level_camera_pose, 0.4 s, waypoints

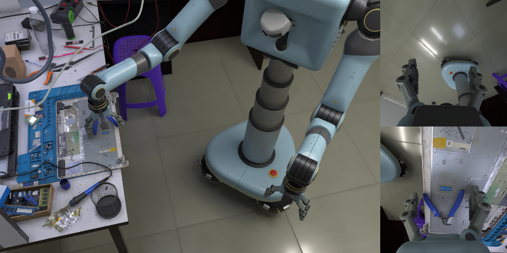R -306 1105 825, 0 100 0, -93 0 -38, 104. L 316 1076 504, 0 100 0, -85 0 52, 104. Camera 1117, 1 80 61, 100 -1 0
R423776456500600500407500462104 L579769376500600500415500552104

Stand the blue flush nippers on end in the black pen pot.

R423776456500600500407500462064
